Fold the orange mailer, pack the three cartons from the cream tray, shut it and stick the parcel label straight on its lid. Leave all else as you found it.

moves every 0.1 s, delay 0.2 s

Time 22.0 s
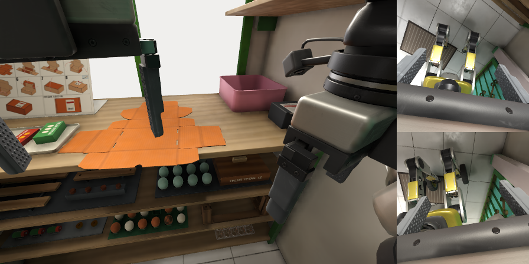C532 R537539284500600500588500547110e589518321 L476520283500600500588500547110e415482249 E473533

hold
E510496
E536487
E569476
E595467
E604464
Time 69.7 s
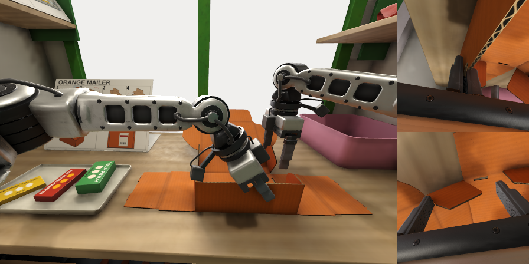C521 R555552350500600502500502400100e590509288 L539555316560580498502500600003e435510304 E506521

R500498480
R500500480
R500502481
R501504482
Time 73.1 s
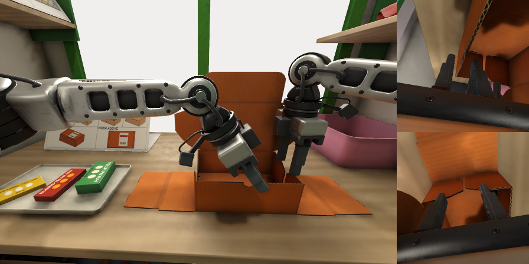C521 R555549334500600500500500400054e601506280 L532546317559581499502500600026e430508302 E506521

L453498509506520506500
L452503511509526508494
L452505511510528509500e484506495
L452505511510529509494e486503494
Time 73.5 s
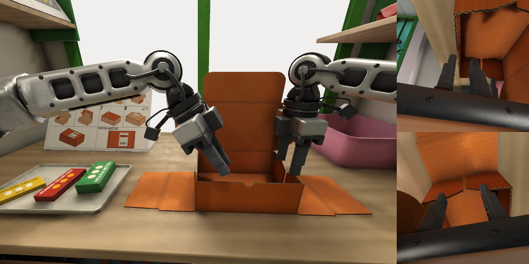C521 R555549334500600500500500400054e601506280 L513541320553585493525493597016e419510299 E506521

L452504512510529509500
L452504512510529509497
L452505512510529509500
L452505513510529509495
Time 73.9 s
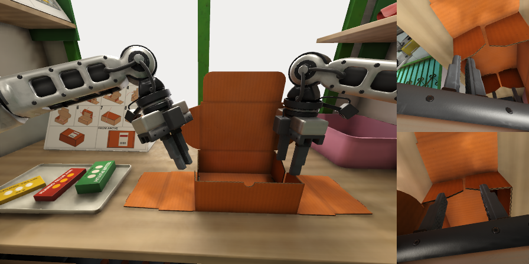C521 R555549334500600500500500400054e601506279 L492543324537592487565485575003e413512297 E506521

L453506513510529509500
L454509514511529510500e486502491
L459517515511529510500e486503491
L466526516510527509500
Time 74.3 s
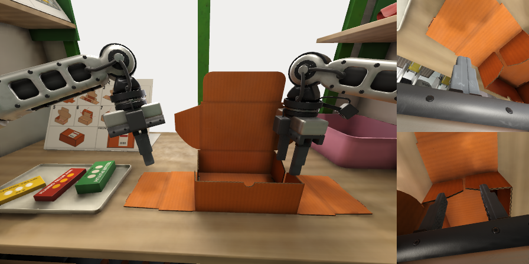C521 R555549334500600500500500400054e601506279 L471545329519598490592486538000e407514294 E506521

L474536516507521507500
L482539514505514504500
L491533508502507502500
L497524503
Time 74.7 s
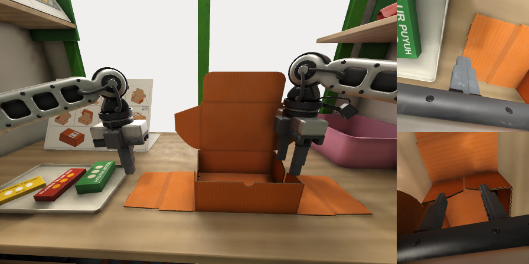C521 R555549334500600500500500400054e601506279 L456559336505600499600495499000e400520290 E506521

L500517501
L500512500
L500507500
hold
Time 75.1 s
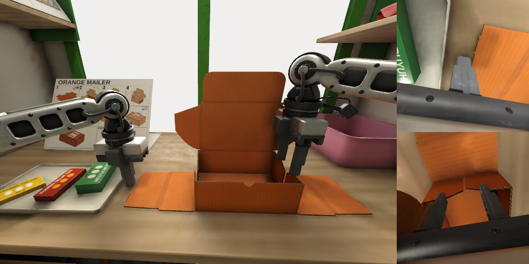C521 R555549334500600500500500400054e601506280 L455567337504600500600496497000e399523290 E506521

hold
L503504500
L506503500
L509503500500500500500
L510503500
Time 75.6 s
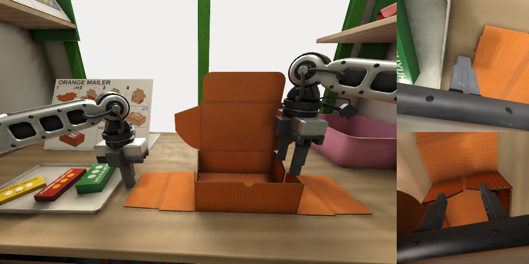C521 R555549334500600500500500400054e601506280 L455567337504600500600496498000e399523290 E506521

L508499500500500497500
L507495500499500494500
L508490500499500490500
L509487500499501486500
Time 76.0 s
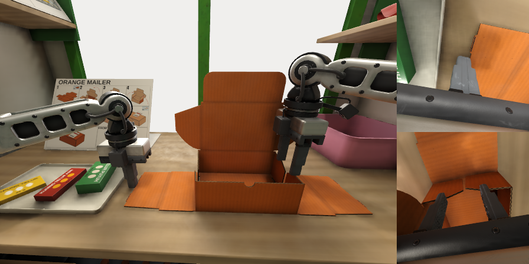C521 R556549334500600500500500400053e601506279 L457567336504600500600496498000e400523291 E506521

L509486500499501483500
L510486500499500481500
L513485500499500480500
L516484500499500480500
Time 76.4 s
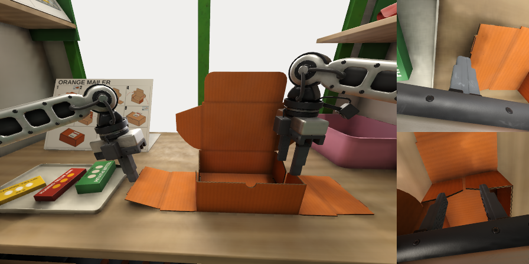C521 R556549333500600499500499400052e601506280 L458561336524597499597476498000e397525288 E506521

L518486500500500480500
L520488500499500480500e493505493
L521491500499501481500
L522494499499500482500
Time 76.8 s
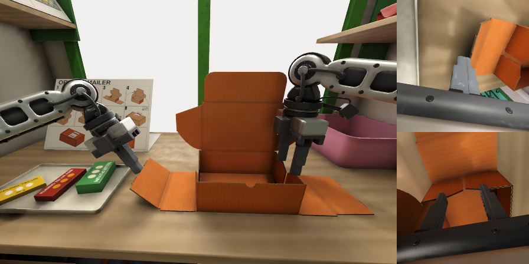C521 R556549333500600499500499400053e601506280 L463554336551586499586449498000e392528284 E506521

L522498500499500482500
L520501500499500484500
L516502500499500488500
L512506500499500493500
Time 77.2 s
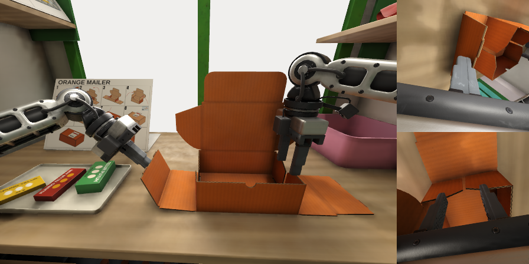C521 R556549333500600499500499400053e601506280 L472551336572570499570428499000e390531282 E506521

L505510500500500499500
L500511500500500503500
L500504501500500503500
L502495502500500503500
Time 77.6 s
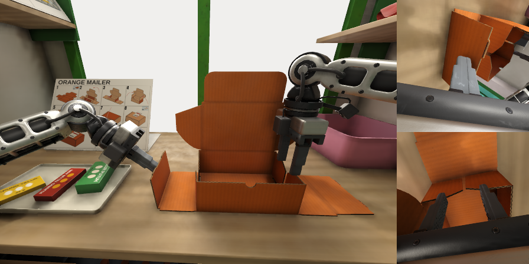C521 R556549333500600499500499400053e601506280 L475554336577564499564423499000e390534282 E506521

L507487502500500503500
L511484503500500502500
L512486503500500502500
L513490503500500502524
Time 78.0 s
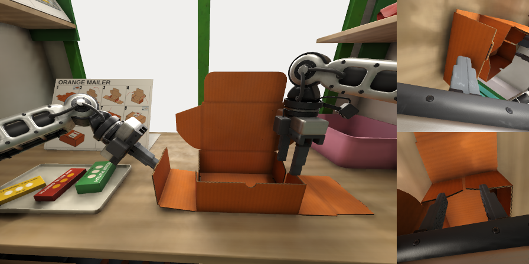C521 R556549333500600499500499400053e601506280 L477551336574567498567426499000e391533283 E506521

L514494503500500502500
L514496502500500502540
L515499502500500502524
L515502502500500503530
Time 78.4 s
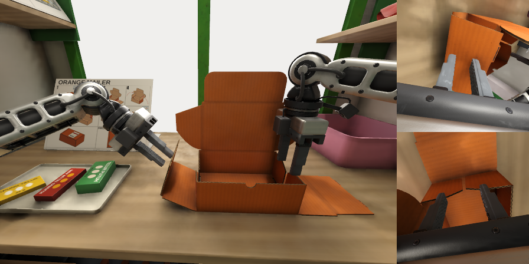C521 R556549333500600499500499400053e601506280 L482547337572570498570428498037e395530288 E506521

L515505502500500504500
L517506501500499506523e513489509
L523505502500499508500e521487514
L528502502501500509500e526487516
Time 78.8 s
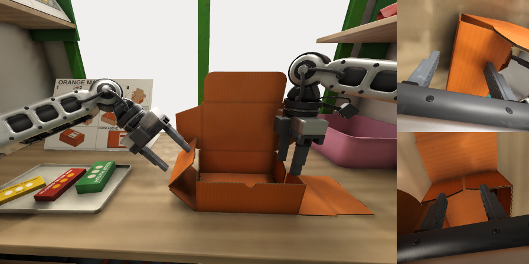C521 R556549333500600499500499400053e601506280 L490548338567574498574433499095e401527293 E506521

L526502501501500508500
L521502500500500507484
L519502500500500507500
L517504500500500508475
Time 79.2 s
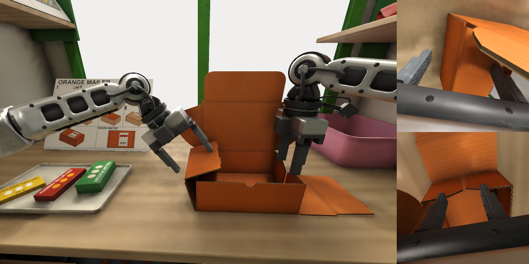C521 R555549333500600499500499400053e601506280 L500548338558581499581442498095e410522298 E506521

L511506501500500510500
L506510501500500511500
L504513500500500512500
L503513500501500512500
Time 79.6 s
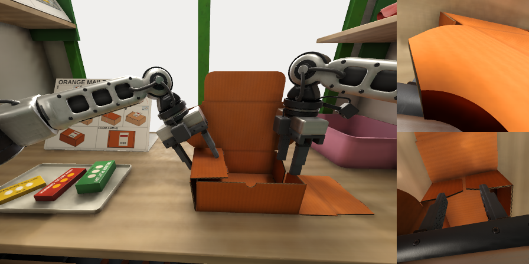C521 R555549333500600500500500400053e601506280 L505549338547588499588453498063e419518302 E506521

L501510501501501512500
L499508501500501512497
L499508501500500512500
L498508501500500511495
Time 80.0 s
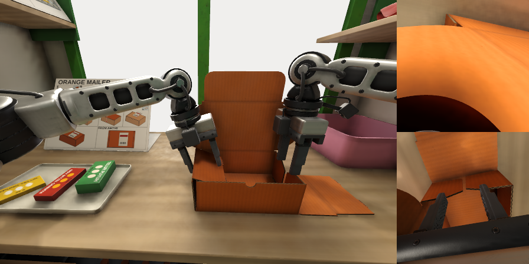C521 R555549333500600500500500400053e601506280 L506553338530595499595470497062e427515304 E506521

L497508501500500510500
L497507501501500509486
L496510501500500509500
L494512501501500509490
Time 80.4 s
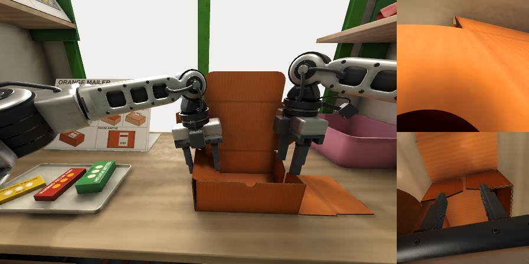C521 R555549334500600500501500400053e601506280 L505555338516599500599484497051e433512305 E506521

L493514502508499507490
L493515502515499505490e490492496
L496509502519500502491
L498507502520500502487
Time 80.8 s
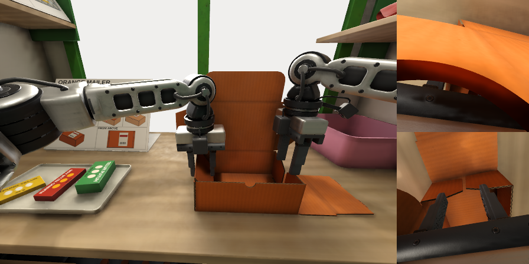C521 R555548333500600499501499400053e601506280 L504559338505599509600495498039e436510304 E506521

L497508503519499502500
L497509504518499502490
L496509503511500501490
L496508503503500500490
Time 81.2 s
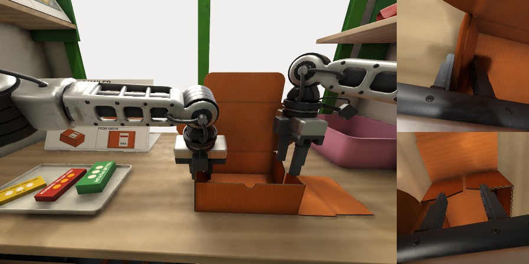C521 R555549334500600500501500400053e601507280 L503561339502592538600499498025e432506302 E506521

L496509503
L496511503
L497516503499500501495
L498519502
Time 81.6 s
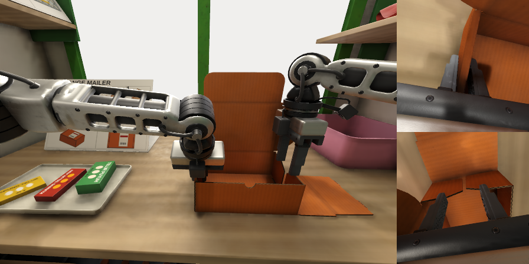C521 R555549334500600500501500400053e601507280 L501562339502589545600499497015e430506301 E506521

L498519502
L498519502498500500493
L498518502499500500494
L500518502
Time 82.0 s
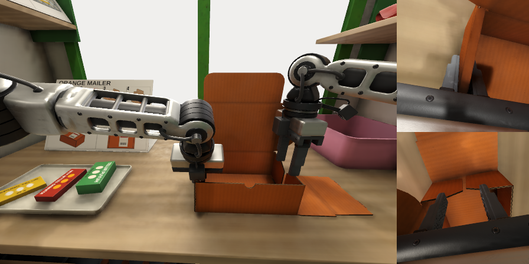C520 R555549334500600500501500400053e601507280 L501564339501590544600500498009e430507302 E506521

L500519502
L500520502
L500523502
L500525502500501500495
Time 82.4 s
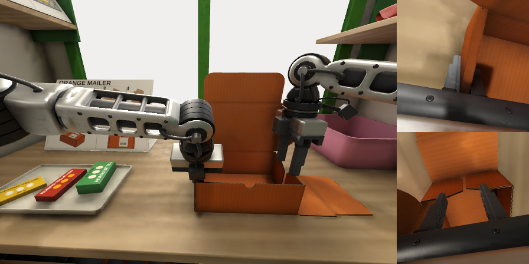C520 R555549334500600500501500400053e601507280 L501564339501590544600500498009e430507302 E506521

L500526502
L500527502500501500510
hold
L500526503
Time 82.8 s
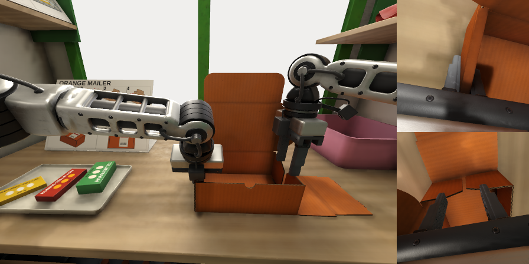C520 R555549334500600500501500400053e601507280 L501564339501590544600500498010e430507302 E506521

L499526504
hold
L499525504503500502492
hold
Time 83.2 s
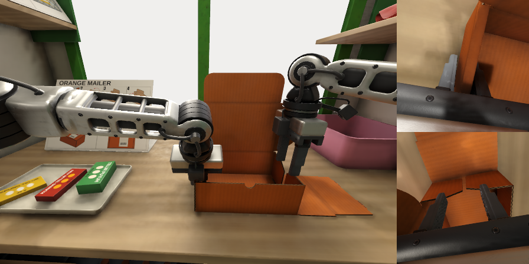C520 R555549334500600500501500400053e601507280 L501565339503591541600498498019e429508303 E506521

hold
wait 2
L499518505
L498511505504500502494
L498510505505500502494
